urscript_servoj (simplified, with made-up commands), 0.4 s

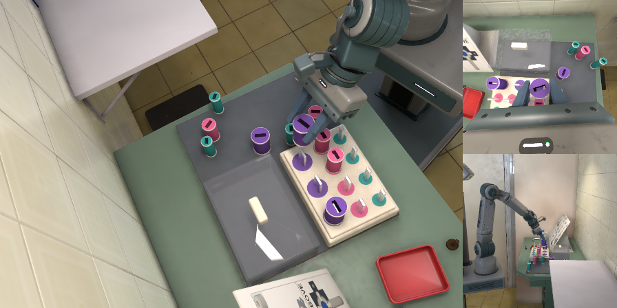R joints 70 6 87 128 -45 30 -116, 505 57 183, 52 -13 -84, -23 -97 0, 37. Torso joints 478. Camera 781 285 874, -20 -37 -91, -70 70 -13
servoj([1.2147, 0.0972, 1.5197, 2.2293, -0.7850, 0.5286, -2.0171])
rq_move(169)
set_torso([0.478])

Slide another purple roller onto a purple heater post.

servoj([0.7462, 0.2618, 1.2563, 2.1168, -1.0159, 0.8015, -1.6199])
rq_move(192)
